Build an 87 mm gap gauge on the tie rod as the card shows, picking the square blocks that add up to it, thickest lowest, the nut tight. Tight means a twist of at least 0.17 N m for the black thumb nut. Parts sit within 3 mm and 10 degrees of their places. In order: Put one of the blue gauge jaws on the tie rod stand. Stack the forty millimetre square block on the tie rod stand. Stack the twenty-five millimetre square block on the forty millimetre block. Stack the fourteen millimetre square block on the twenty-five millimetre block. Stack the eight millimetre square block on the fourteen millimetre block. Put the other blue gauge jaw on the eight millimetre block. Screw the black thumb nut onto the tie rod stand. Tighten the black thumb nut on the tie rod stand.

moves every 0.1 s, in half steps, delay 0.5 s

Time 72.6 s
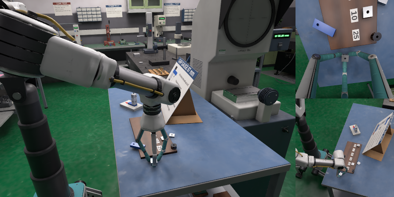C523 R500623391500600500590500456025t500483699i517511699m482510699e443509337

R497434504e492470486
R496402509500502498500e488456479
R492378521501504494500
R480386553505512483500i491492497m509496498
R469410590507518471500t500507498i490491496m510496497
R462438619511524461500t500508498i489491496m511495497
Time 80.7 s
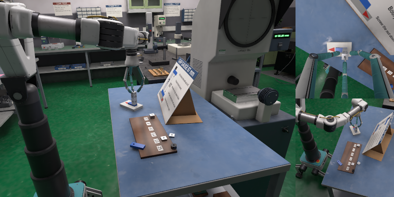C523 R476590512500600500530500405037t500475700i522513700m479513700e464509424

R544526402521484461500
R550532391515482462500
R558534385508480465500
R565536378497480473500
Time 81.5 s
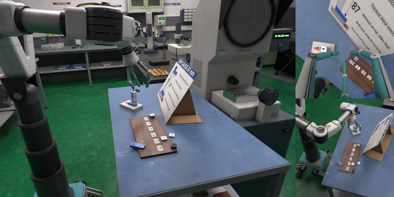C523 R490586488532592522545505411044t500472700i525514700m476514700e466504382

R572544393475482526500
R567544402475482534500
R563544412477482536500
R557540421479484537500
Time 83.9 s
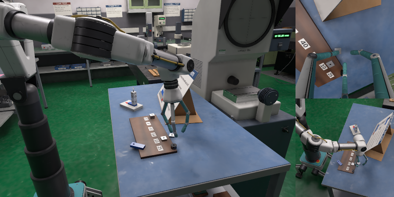C523 R527619430512599489572483432044t500472700i525514700m476514700e463513376

R511488504
R501478506502500502500t500499500
R486472512508500510500
R470474519517500517500
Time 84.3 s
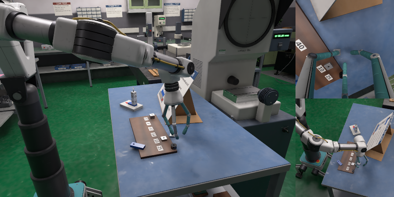C523 R530620430512599489572483433043t500472699i525514700m476514700e464514378

R468482519519500520500
R472488517517500517500
R484492511
hold
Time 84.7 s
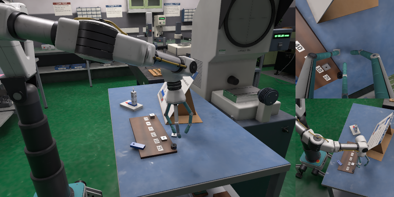C523 R530618431511599490572485432044t500471699i525514700m476514700e464513379

hold
hold
hold
R498508502
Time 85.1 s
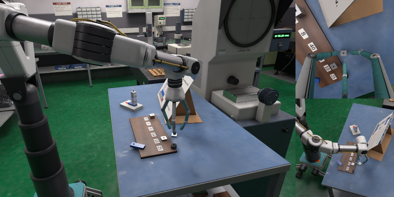C523 R526616435501600499573499432044t500471699i525514700m476514700e463515376

R499520504
R499532504
R499536504
R498530502
R497522504
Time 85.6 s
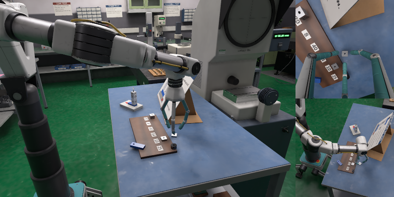C523 R525616435500600500573500432044t500471699i525514700m476514700e463515376

hold
hold
hold
Rt500505500i495497500m504497500
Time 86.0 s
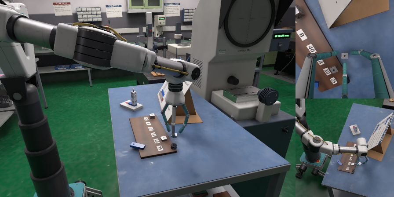C523 R525622435500600500573500432044t500471699i525514700m476514700e463518379

hold
Rt500505500m504497500
Rt500505500i495497500m504498500
Rt500505500m504498500
Rt500505500i496497500m504498500
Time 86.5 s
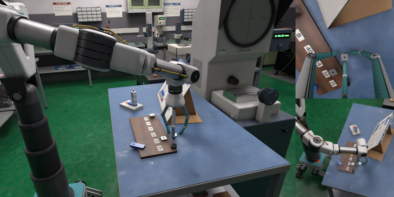C523 R526623435500600500573500432044t500472699i524514700m476514700e463519379

Rt500501500i496497500m504498500
Rt500501500i499499500m501499500
Rt500505498i493496498m506496498
Rt500507498i492495497m508496497
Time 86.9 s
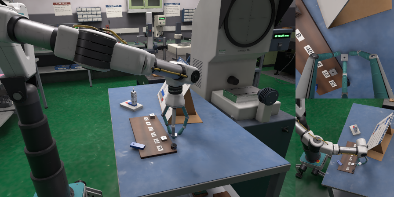C523 R526623435501600500573500432030t500479699i518511700m481511699e463519379

Rt500507498i491495497m508495497
Rm507496498
hold
R496500499
hold
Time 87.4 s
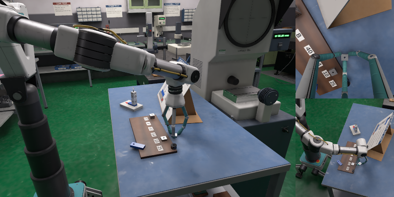C523 R526623435501600500573500432026t500481699i517510700m483510699e463519379

hold
R496492499
R496480499i493494497
R496458501t500505499i494494498m506497499
R497432504t500504499i495495498m504498499
R493400507500500498500
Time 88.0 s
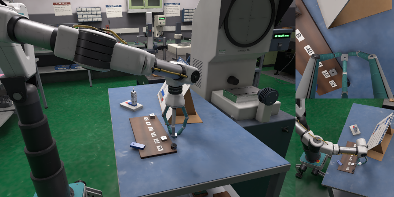C523 R526623435501600500573500432025t500482699i516510699m483509699e463519379

R490378512503502494500t500505499e501430462
R472386529507506483500e492434444
R453410548514512470500e486444434
R439440564517514462500
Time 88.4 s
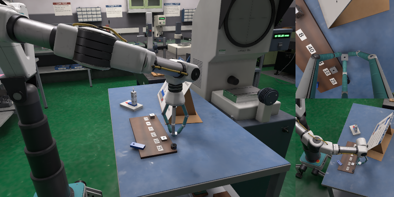C523 R525618435500600500573500432025t500481699i517510699m483510699e463516377

R432456571522516459500
R428462582523518462500
R422462593527520464500
R413462608527522474500
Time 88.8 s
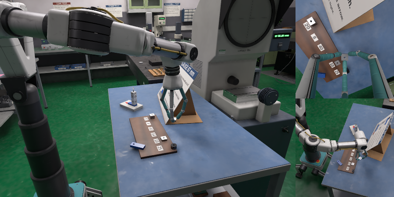C523 R523600439509599504571496429025t500481699i517510699m483510699e462505369

R407462619527522487500
R406464625524522502500
R408468627518522513500
R411474628507522526500
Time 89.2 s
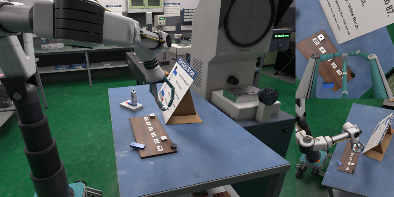C523 R513593453533593514561490422025t500481699i517510699m483510699e460501363

R416482627496522534500
R423488620487520540500
R430494613480518541500
R437496602479516539500
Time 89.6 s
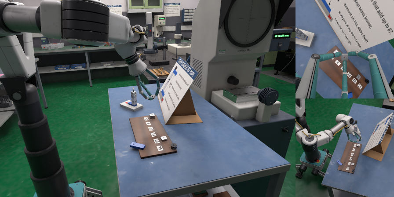C523 R496586476537590522549501413025t500481699i517510699m483510699e464502372

R442498593479514537500
R454498573485512528500
R466498551488508520500
R481498527
